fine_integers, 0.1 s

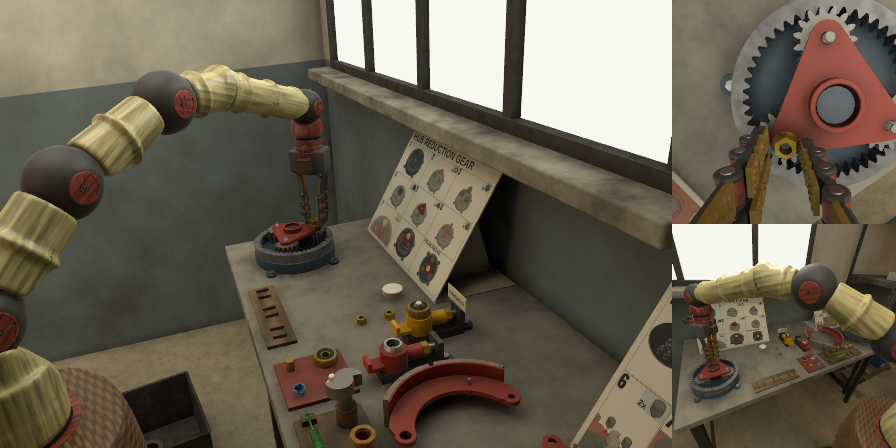R 792 241 899, 0 1 -100, -52 86 1, 27. Camera 21 -829 1432, 57 73 -39, 76 -64 -8
79233,24120,89868,8389,-30247,-133,2687

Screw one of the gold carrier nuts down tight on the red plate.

79218,24092,89982,9906,-29809,-82,2688
